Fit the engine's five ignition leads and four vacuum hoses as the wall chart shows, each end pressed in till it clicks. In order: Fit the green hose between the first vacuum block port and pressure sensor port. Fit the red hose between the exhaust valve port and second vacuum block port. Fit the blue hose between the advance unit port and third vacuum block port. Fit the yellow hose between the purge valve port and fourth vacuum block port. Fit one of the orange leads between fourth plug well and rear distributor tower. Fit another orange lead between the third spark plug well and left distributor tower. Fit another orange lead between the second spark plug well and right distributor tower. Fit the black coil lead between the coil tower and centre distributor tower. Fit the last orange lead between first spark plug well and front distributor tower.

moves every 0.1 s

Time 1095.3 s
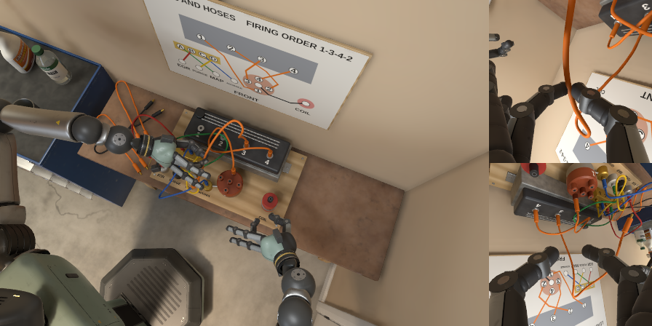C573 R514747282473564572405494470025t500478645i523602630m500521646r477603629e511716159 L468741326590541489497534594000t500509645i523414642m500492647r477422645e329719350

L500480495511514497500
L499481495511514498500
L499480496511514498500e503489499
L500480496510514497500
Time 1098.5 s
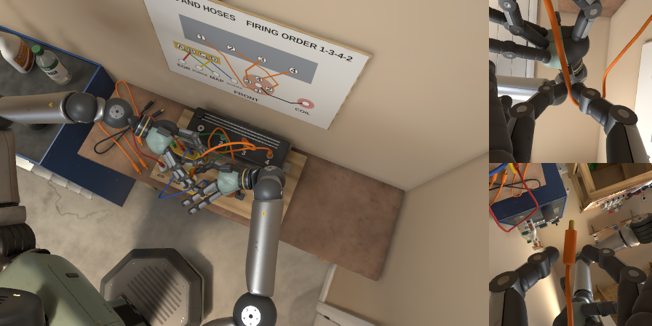C573 R463750315408535514475471408025t500478645i523602629m500521646r477603629e503714224 L469724322583542465539500592000t500509645i523414642m500492647r477422645e333711349

R490495503
hold
L500499498
hold
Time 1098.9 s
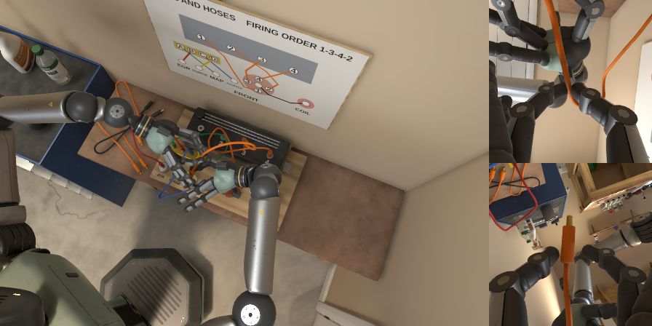C573 R462749316408535514475471408025t500478645i523602629m500521646r477603629e503714225 L469725322583542465539501592000t500509645i523414642m500492647r477422645e333711349

hold
hold
R500499497
R500499496
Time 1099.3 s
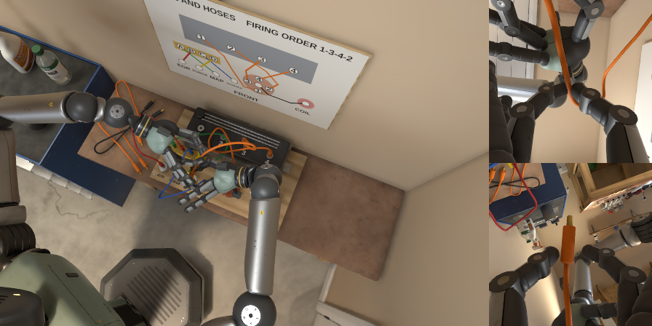C573 R462749316408535514475471408025t500478645i523602629m500521646r477603629e503715225 L469725322583542465539501592000t500509645i523414642m500492647r477422645e333711349

hold
hold
hold
R501501500494498503500
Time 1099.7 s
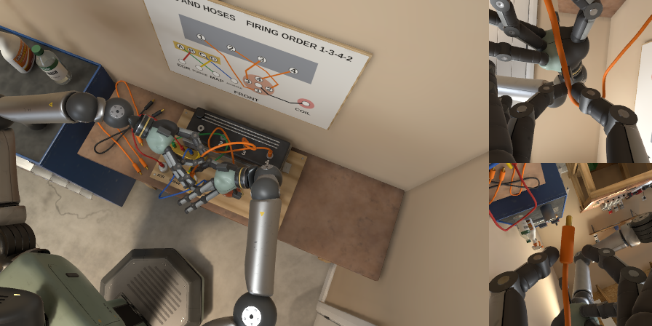C573 R462749315407535514475470408025t500478645i523602629m500521646r477603629e503715224 L469725322583542465539501592000t500509645i523414642m500492647r477422645e333711349

R502502502488496505500
R501501502491497503500
hold
hold
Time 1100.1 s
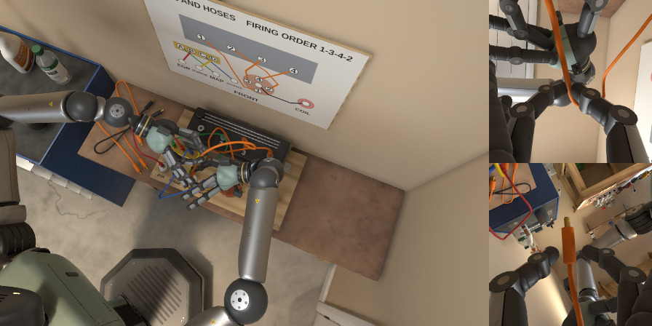C573 R462750317406532507480459411025t500478645i523602629m500521646r477603629e498712231 L468725323583542465539501592000t500509645i523414642m500492647r477422645e333711349

hold
hold
hold
Rt500502500m500498500
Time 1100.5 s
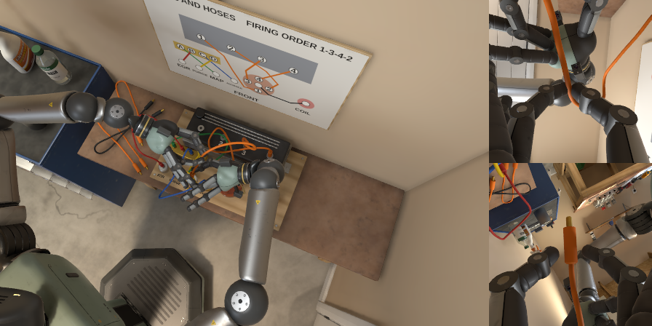C573 R463750316406532507479460411025t500478645i523602629m500521646r477603629e498712231 L469725322583542465539501592000t500509645i523414642m500492647r477422645e333711349

Rt500504500m500496500
hold
Rt500504500m500496500
Rt500504500m500496500
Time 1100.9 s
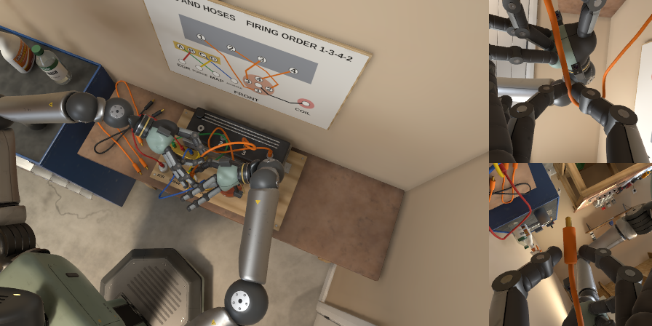C573 R463750316406532507479460411017t500482645i523602629m500517646r477603629e498712231 L469725322583542465539501592000t500509645i523414642m500492647r477422645e333711349

Rt500504500m500496500
Rt500504500m500496500
Rt500504500m500496500
Rt500504499m500493498r500499501
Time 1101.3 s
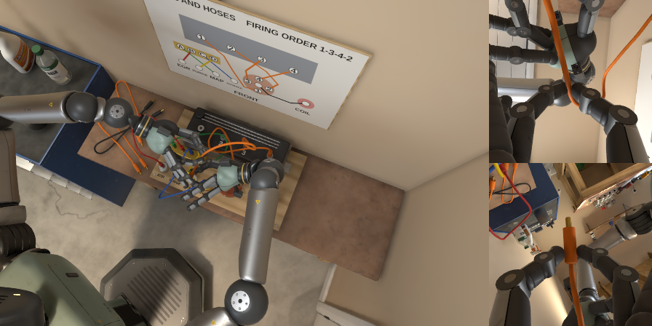C573 R463750316406532507479460411012t500485645i523602629m500514647r477603629e498712231 L469725322583542465539501592000t500509645i523414642m500492647r477422645e333711349

Rt500520490i500498502m500469482r500496504
Rt500533478i500495504m500452461r500494505
Rt500539471i500492506m500448451r500494505
Rt500538472i500493506m500449452r500494505
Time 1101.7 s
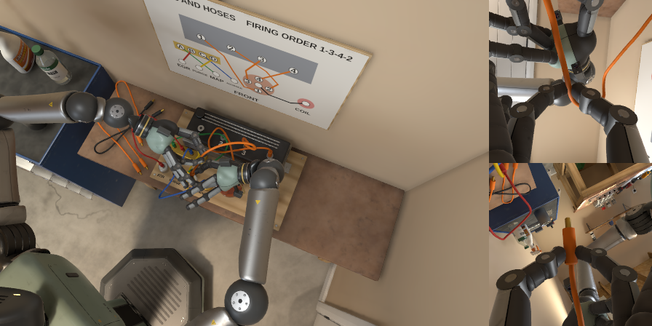C573 R462750316406532507479460411007t500487643i523596634m500512645r477597634e498712231 L469725322583542465539501592000t500509645i523414642m500492647r477422645e333711349

Ri500494505r500494505
Rt500537474i500493505m500448452r500493505
Rr500493505
hold
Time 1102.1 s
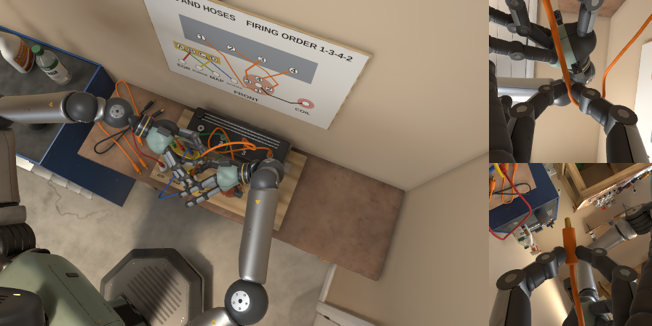C573 R462750316406532507479460411007t500487643i523589640m500512645r477590640e498713231 L469725322583542465539501592000t500509645i523414642m500492647r477422645e333711349

Ri500496503r500495503 Lt500471482i500499499m500542469r500499499
Ri500495503r500497502 Lt500484490i500493495m500527483r500491495
Lt500503498i500491494m500501496r500485491
Ri500500499r500498501 Lt500513500i500486489m500488500r500478486
Ri500499500r500499501 Lt500514500i500490492m500485500r500484489
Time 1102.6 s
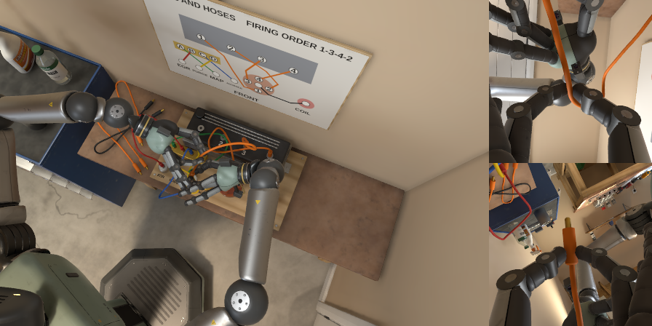C573 R462750316406532507479460411007t500487643i523584643m500512645r477586642e498712231 L469725322583542465539501592005t500512644i523405636m500490645r477409638e333711349

Ri500498501 Lt500514501i500495496m500485501r500489492
Ri500495502r500499500 Lt500511500i500497498m500493500r500495496
Rr500502499 Li500496497m500499500
L498498499t500501500i500496496
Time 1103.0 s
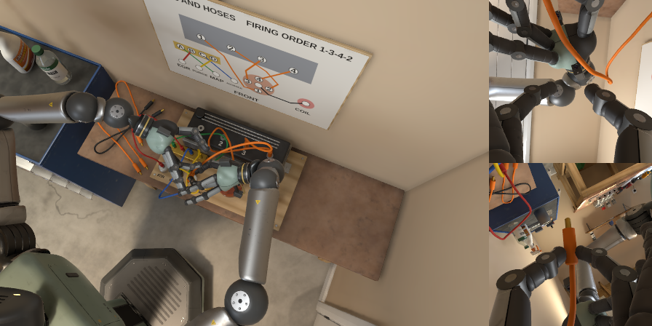C573 R463750316406532507479460411007t500487643i523580644m500512645r477585642e498712231 L469725322583542465539501592032t500526645i523401632m500477646r477397629e333711349

Ri500497501r500499500 L492496501t500497500
Rr500501499 L485493503t500496500i500497497
L478490507
R499499498500503499500 L473487510t500498500
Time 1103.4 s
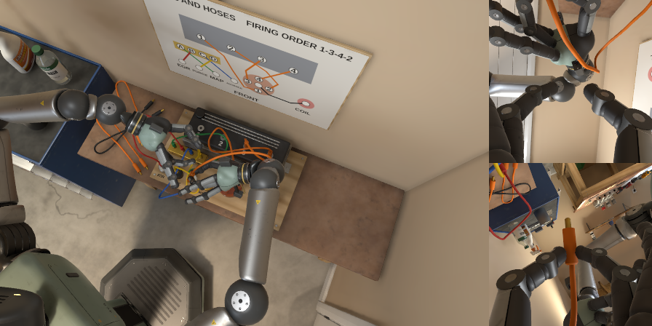C573 R463750316406532507480460411007t500487643i523578645m500512645r477584643e498712231 L463722324584542465539500592028t500524645i523401632m500478646r477398630e328711348

R501500498500510496500 L469486513
R503501498500516494500 L467487514
R507503498500519493500 L467491516i500496496e474501492
R509504499500519493500 L468495518
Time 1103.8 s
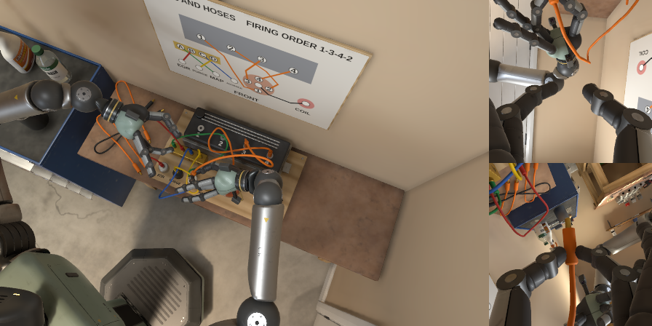C573 R464751317412539526459461417007t500487643i523578645m500512645r477584643e507720219 L449717331584542465539500592027t500523645i523400632m500478646r477398630e316713345

R510505501500519493500 L468498520
R510507502500518493500 L470500520
R510508502500519493500 L474499517
R509508503500519493500 L482499512
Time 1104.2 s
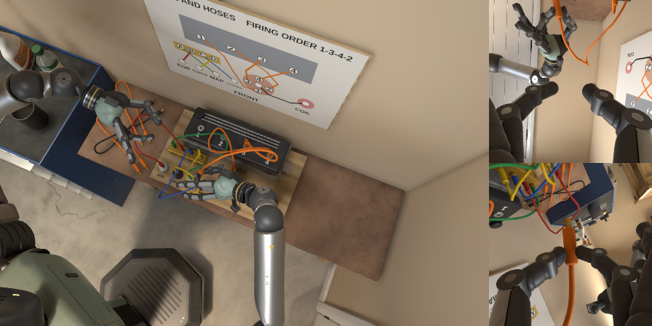C573 R469754318427548548434467433007t500487643i523578645m500512645r477584643e512728206 L436717340584542465539501592027t500523645i523400632m500478646r477398630e306716342

R509508503501519493500 L492499505500500500500
R509509503501519493500
R508510503500519493500
R507511502500518493500 L500499498
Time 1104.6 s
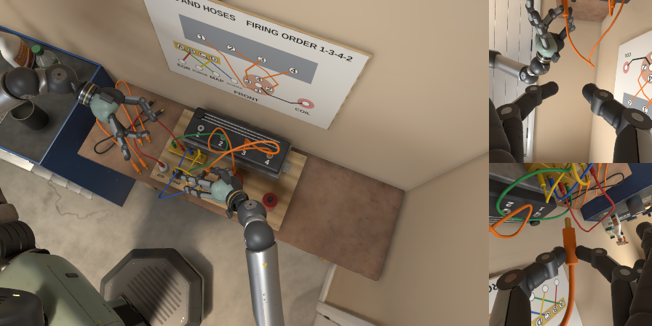C573 R473759321449555566415475455007t500487643i523578645m500512645r477584643e514732199 L434717342584542465539501592027t500523645i523400632m500478646r477398630e305716341

R506510502500518493500
R505511502500519493500
R504512502500519493500
R504513502500519493500
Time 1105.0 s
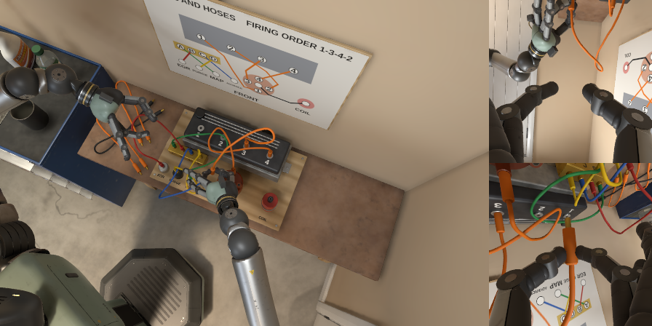C573 R476764322474559576403484480007t500487643i523578645m500512645r477584643e514734197 L434717342584542465539501592027t500523645i523400632m500478646r477398630e305716341

R504513502500518493500
R504514502499519492500
R502514501499519492500
R500514500500516494500
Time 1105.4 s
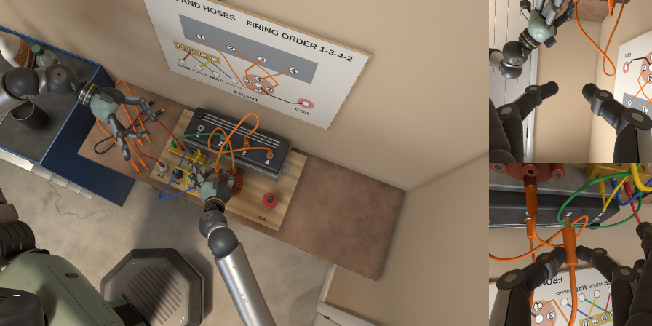C573 R478771324503561579400495508007t500487643i523578645m500512645r477584643e513734203 L434717342584542465539501592027t500523645i523400632m500478646r477398630e305716341

R499514499501508497500
R500513498
R501511498e499504499
R501508498
